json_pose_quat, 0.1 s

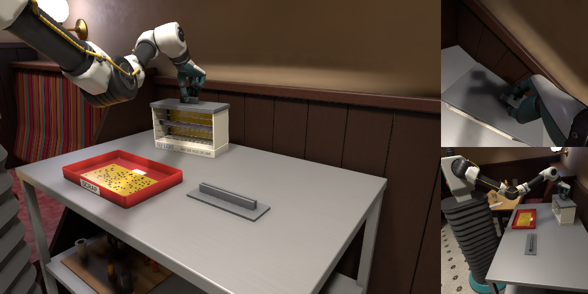R 622 -463 182, -1 0 -100, 84 -55 -1, 12, tips 15 32 124, 23 59 125, 6 59 125, -10 43 56, -22 41 51. Base. Camera -442 -493 367, 94 -6 -32, -7 -100 -2
{"arm": {"position": [0.622, -0.463, 0.182], "rotation": [0.004, -0.880, -0.475, 0.003], "gripper": 0.012, "thumb": [0.015, 0.032, 0.124], "index": [0.023, 0.059, 0.125], "middle": [0.006, 0.059, 0.125], "ring": [-0.010, 0.043, 0.056], "little": [-0.022, 0.041, 0.051]}, "base": [0.000, 0.000, 0.000]}

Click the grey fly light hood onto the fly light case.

{"arm": {"position": [0.623, -0.464, 0.186], "rotation": [0.001, -0.880, -0.474, 0.001], "gripper": 0.000, "thumb": [0.016, 0.043, 0.121], "index": [0.023, 0.055, 0.123], "middle": [0.006, 0.054, 0.123], "ring": [-0.010, 0.044, 0.055], "little": [-0.021, 0.041, 0.051]}}
